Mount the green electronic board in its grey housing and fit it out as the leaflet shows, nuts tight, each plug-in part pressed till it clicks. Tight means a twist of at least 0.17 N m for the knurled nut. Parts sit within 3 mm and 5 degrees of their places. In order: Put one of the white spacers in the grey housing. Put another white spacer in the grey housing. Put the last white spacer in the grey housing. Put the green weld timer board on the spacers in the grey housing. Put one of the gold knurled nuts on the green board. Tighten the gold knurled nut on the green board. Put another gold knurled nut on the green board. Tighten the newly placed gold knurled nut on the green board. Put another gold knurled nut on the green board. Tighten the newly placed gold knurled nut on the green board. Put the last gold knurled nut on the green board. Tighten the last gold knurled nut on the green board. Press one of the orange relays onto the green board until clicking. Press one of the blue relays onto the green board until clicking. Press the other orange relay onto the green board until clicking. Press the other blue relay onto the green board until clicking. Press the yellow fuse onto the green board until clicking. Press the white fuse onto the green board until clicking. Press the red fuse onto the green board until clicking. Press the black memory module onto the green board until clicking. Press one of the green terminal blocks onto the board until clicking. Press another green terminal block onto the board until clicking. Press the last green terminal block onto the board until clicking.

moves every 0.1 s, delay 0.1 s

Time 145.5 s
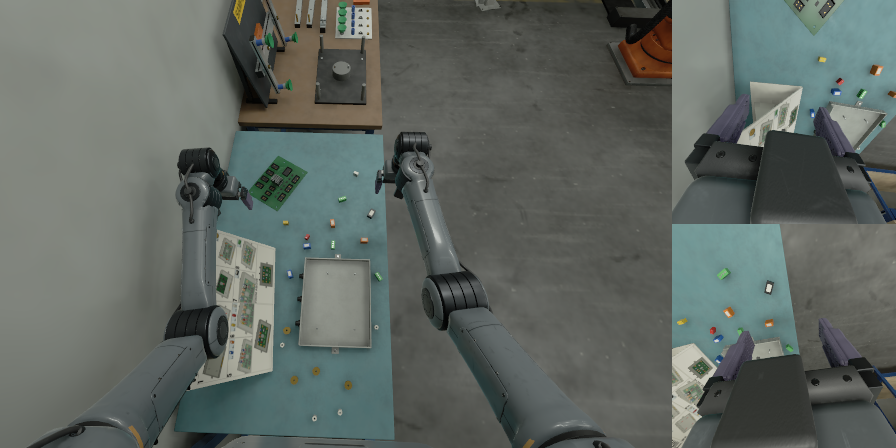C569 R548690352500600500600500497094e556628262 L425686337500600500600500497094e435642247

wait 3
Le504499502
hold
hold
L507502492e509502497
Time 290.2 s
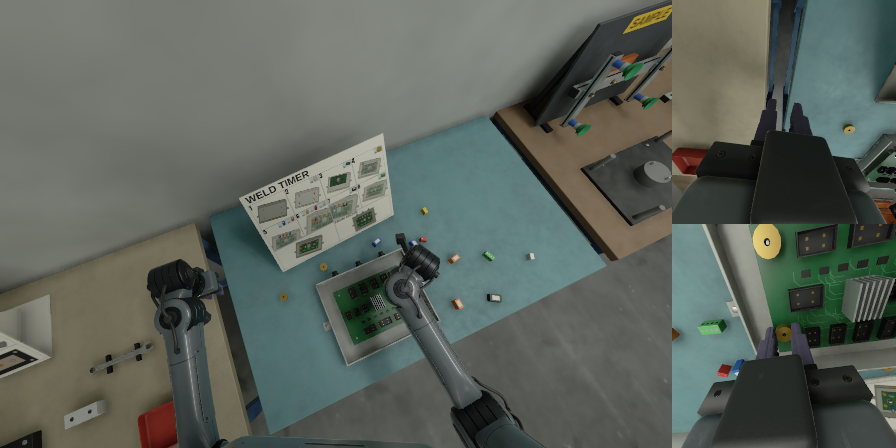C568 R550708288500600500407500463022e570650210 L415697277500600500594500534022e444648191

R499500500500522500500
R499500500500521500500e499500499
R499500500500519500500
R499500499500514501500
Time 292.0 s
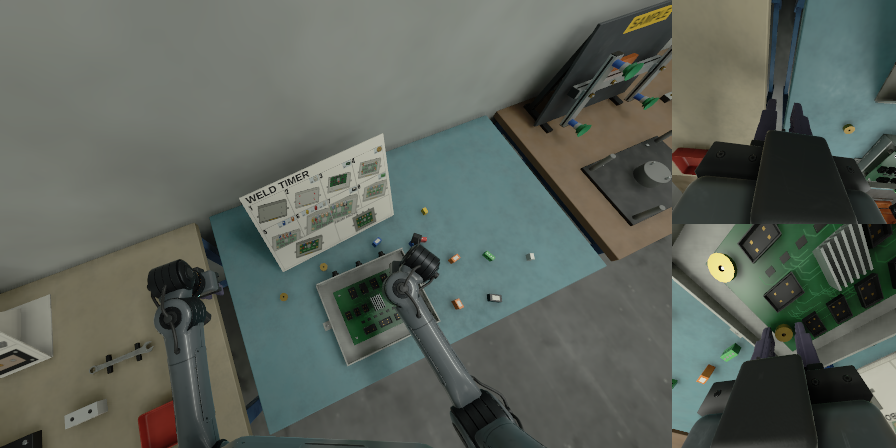C568 R550708288500600500400500507032e570650210 L415697277500600500594500534022e444648191

hold
R503491499500499500500
R507481497500496500500
R518479494500490500500
R526481491500485500500
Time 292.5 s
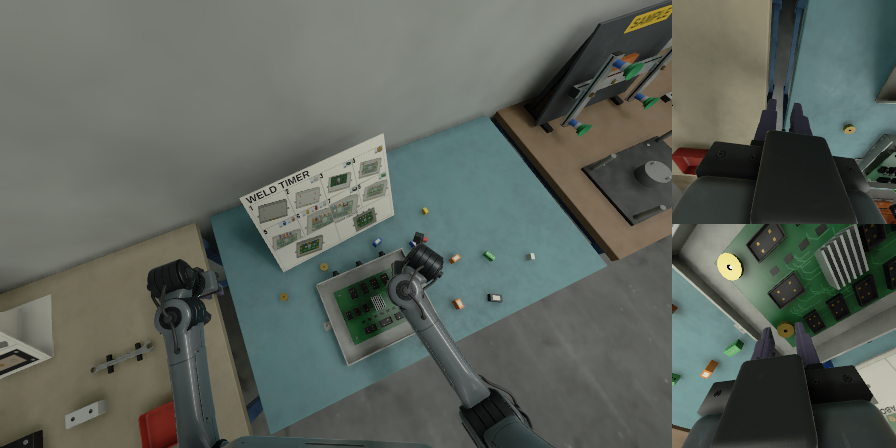C568 R551705287500600500400500506032e576650211 L415697277500600500594500534022e444648191

R529487489499483500500
R530492489499483500500
R530495489500483500500
R530498489500483500500
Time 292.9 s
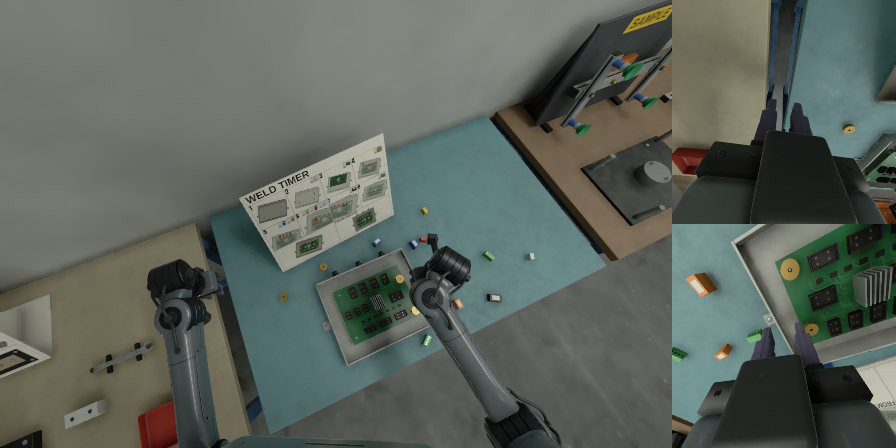C568 R562698283500600500401500483032e585648204 L415697277500600500594500534022e444648191

R530500489500482500500
R530500489500482500500
R530500489500483500500
R530500490500483500500
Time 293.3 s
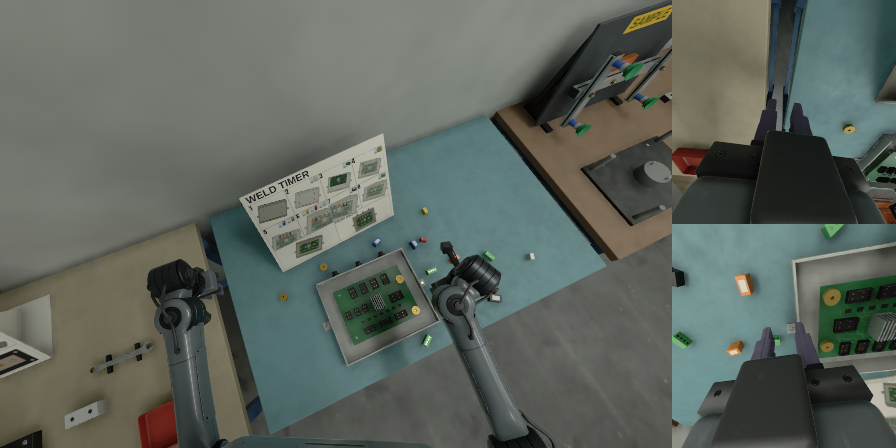C568 R575697278500600500410500457032e583648196 L415697277500600500594500534022e444648191

R530500489500482499500
R530500489500482499500 L502500500500500500523
R531500489500483500500 L510500499500497500500
R530500489500483500500 L520500499500493500500
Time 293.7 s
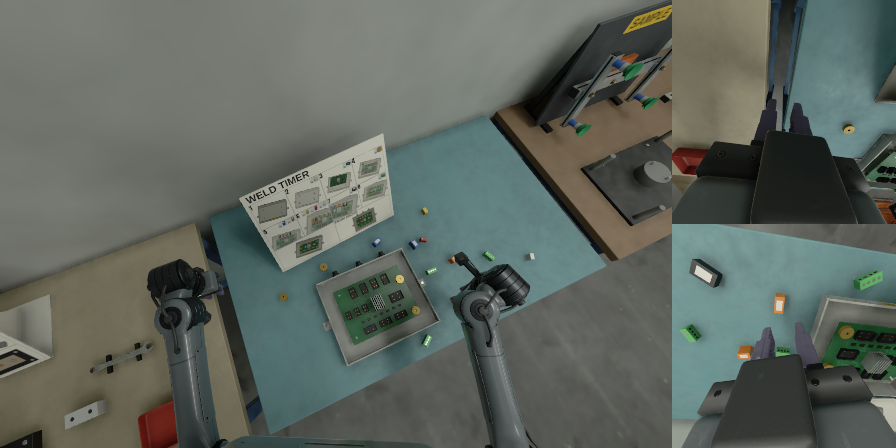C568 R590697273500600500427500432032e579648191 L415697277500600500594500534022e444648191

R530501489500482499500 L534500500500489500500
R531501489500482499500 L545500499500486500500
R531500490500483500500 L550500499500484500500
R530500490500483500500 L551501499500484500500
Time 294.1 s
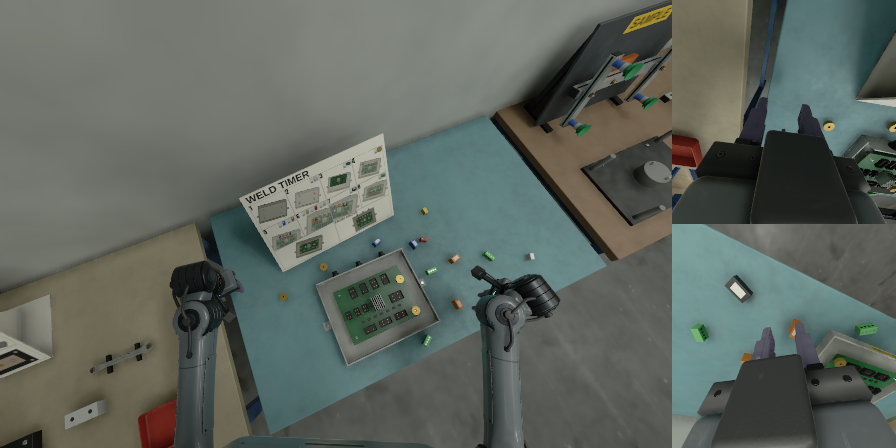C568 R604697268500600500447500415032e573649190 L429697277500600500587500549045e438647187

R530500489500482499500 L549503499500485499500
R530500489500482499500 L545506499500486499500
R530500489500483500500 L540511499500487499500
R529500490500483500500 L533516500500489500500
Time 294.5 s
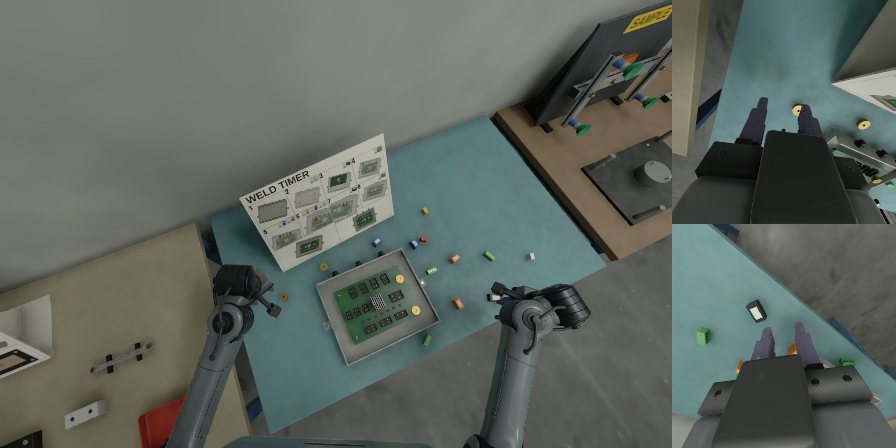C568 R618697263500600500472500404032e569649192 L451699276500600500574500568045e429647188

R525500491500485499500 L521518500500494500500
R520500493500489499500 L511517500500497499500
R511500496499494500500 L504510499
L501503500
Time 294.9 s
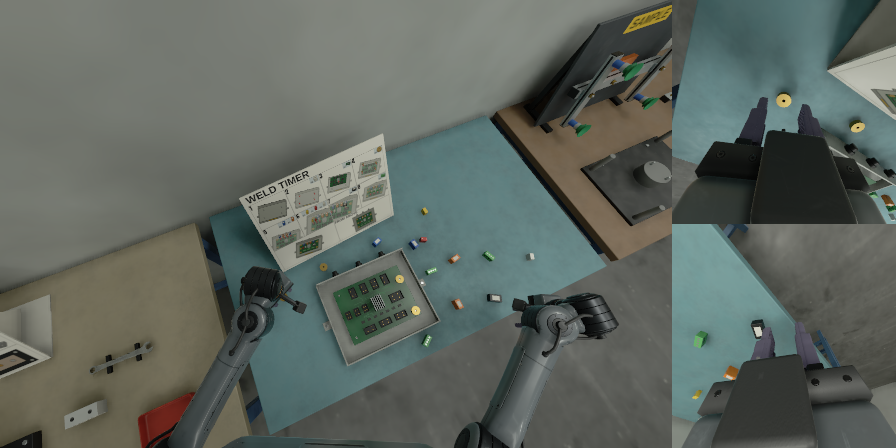C568 R628697259500600501492501400032e568650197 L460705276499600500566501575045e428648192

hold
hold
L500500500
hold
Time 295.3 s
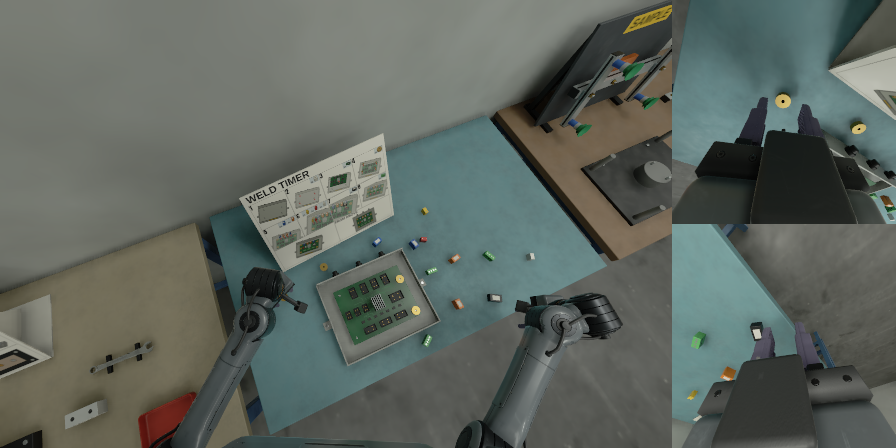C568 R629697259500600500496500400032e569650197 L461707276500600500565500576045e429648192

L500504500
L500511500
L500515500500500500487
L500515499
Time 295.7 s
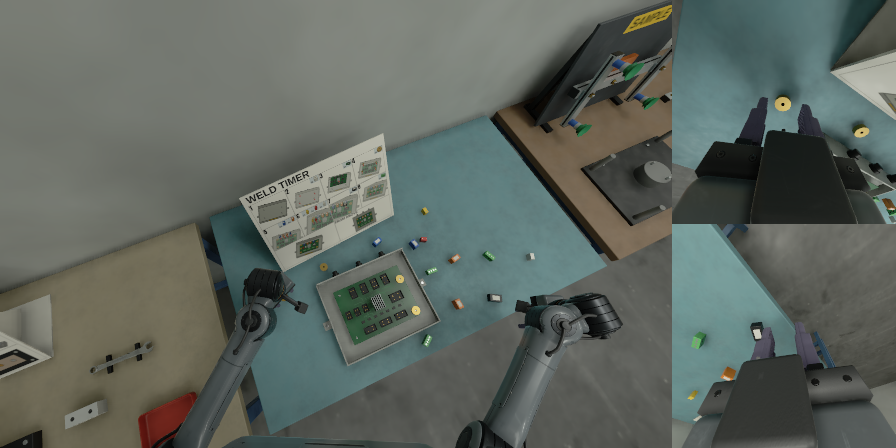C568 R629697259500600500496500400032e569650197 L461710276500600500565500576045e429648192

L500511499
L500505500
hold
hold
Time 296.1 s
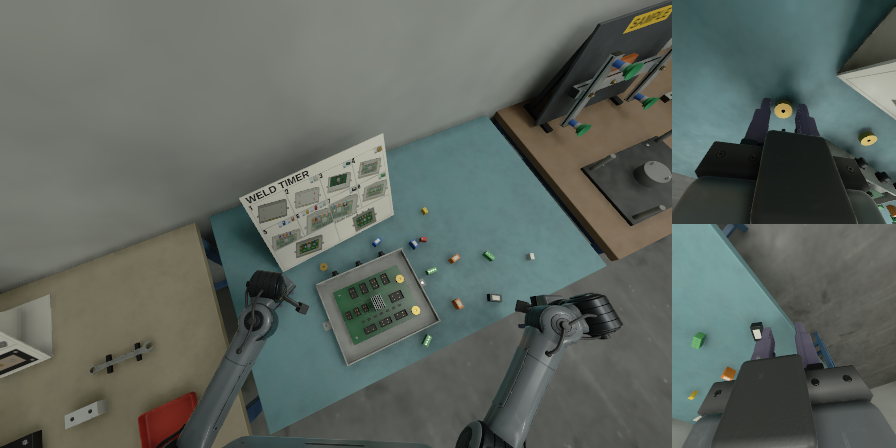C568 R629697259500600500496500400032e569650197 L461714275500600500565500576032e431648191

L500500500500500500481
hold
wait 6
L500500499
hold
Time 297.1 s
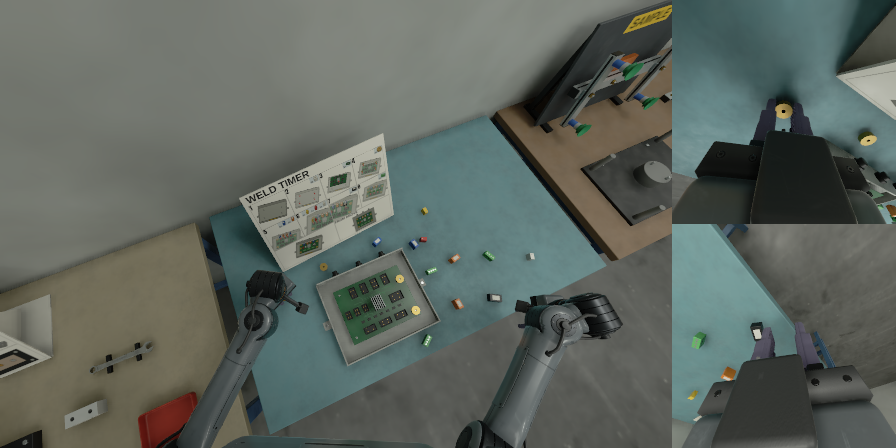C568 R629697259500600500496500400032e569650197 L461714275500600500565500576024e431648191

hold
hold
L501491499
L505481497500498500500
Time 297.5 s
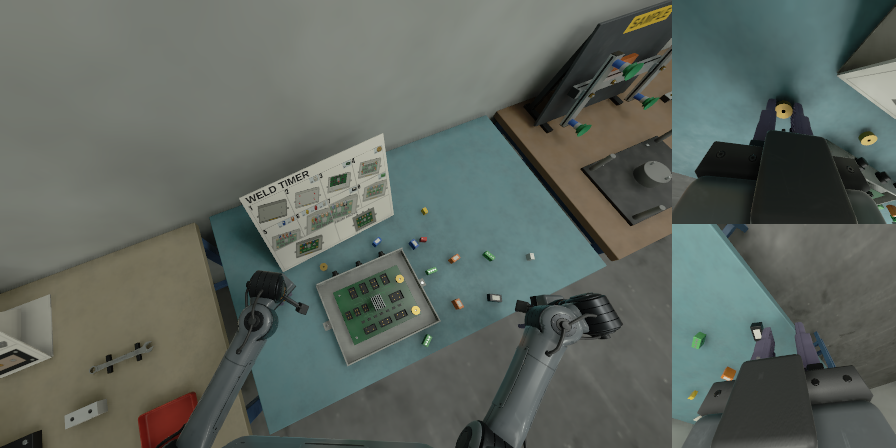C568 R629697259500600500496500400032e569650197 L461713275500600500565500576024e431648191

L516474492500495500500
L528472487500491500500
L537478481500488500500
L542487478500487500500
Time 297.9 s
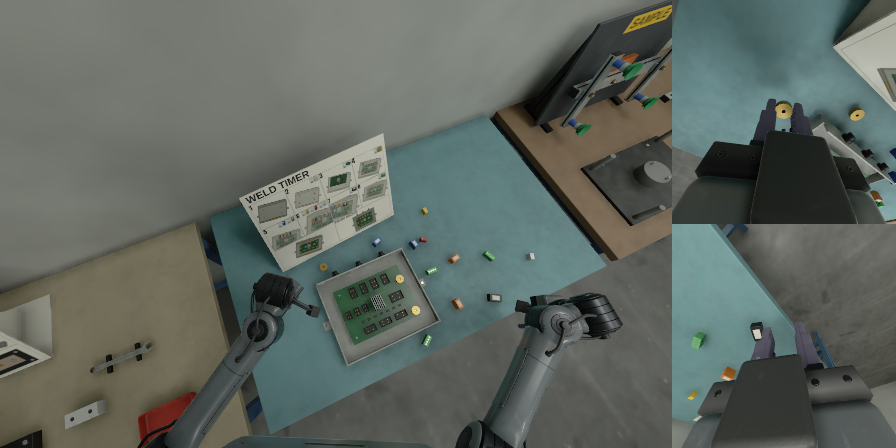C568 R629697259500600500496500400032e569650197 L470702271500600501557500582024e424648194

L545495476500486500500
L545499476499486499500
L545500477499486499500
L545500477500486499500
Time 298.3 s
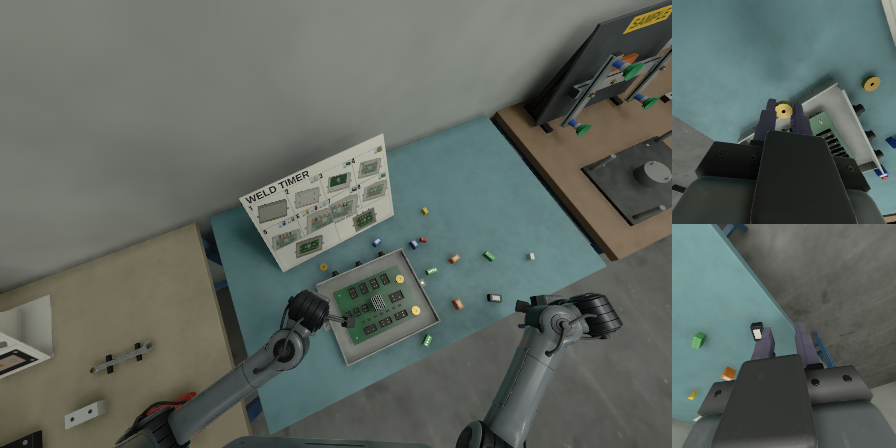C568 R629697259500600500496500400032e569650197 L489700260500600500539500592024e419648204

L542501479500487500500
L540502480500488500500
L536504482500490499500
L530506484500491499500
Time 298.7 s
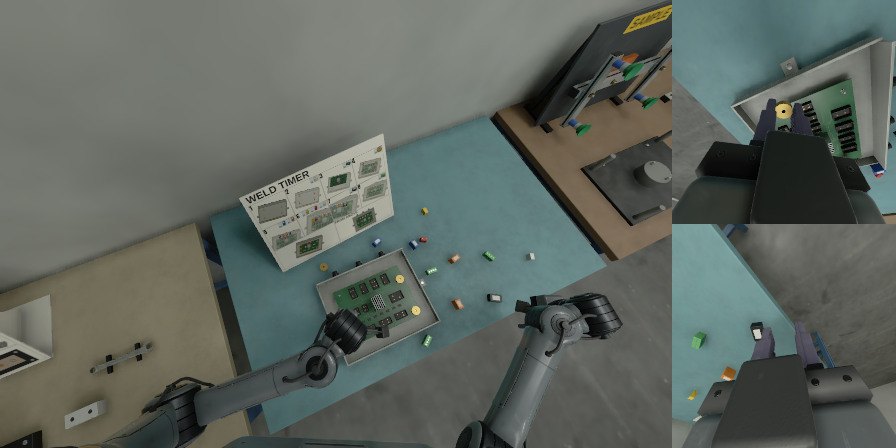C568 R629697259500600500496500400032e569650197 L508701251499600501520499598024e426650214

L522509488499493499500
L514510493500496500500
L506507497500498500500
hold
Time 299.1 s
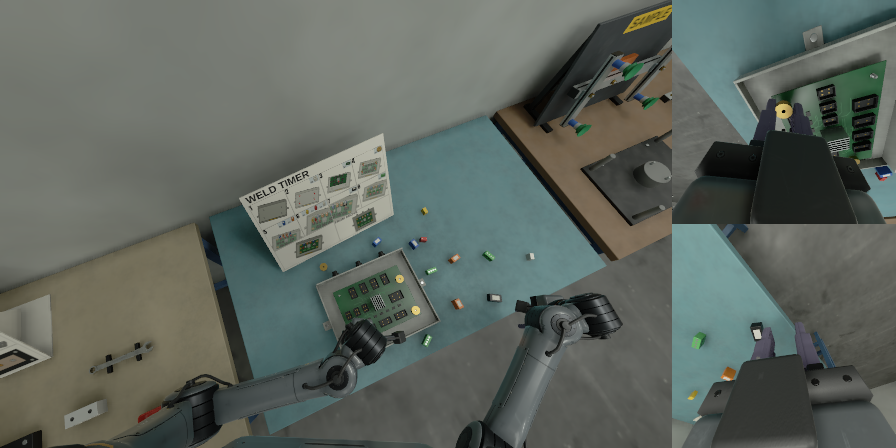C568 R629697259500600500496500400032e569650197 L516705246500600500511500599024e433651215

hold
hold
L500503500
L499506500
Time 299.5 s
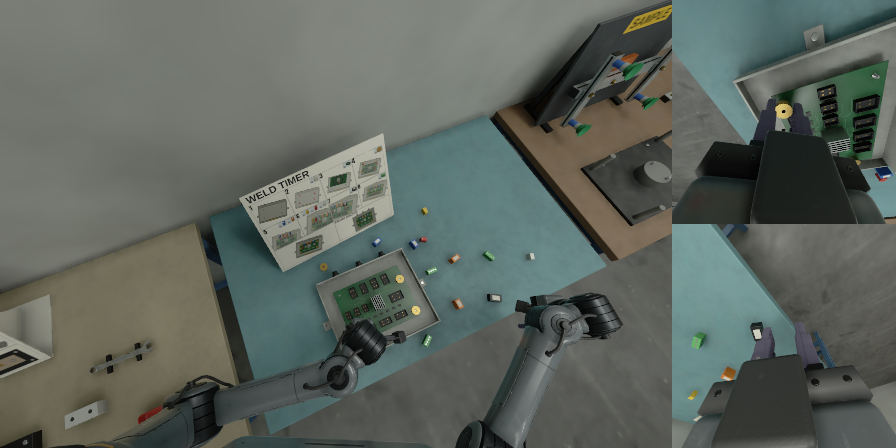C568 R629697259500600500496500400032e569650197 L516705246500600500511500599024e434651215

L499507500
L500506500
L500504500
hold
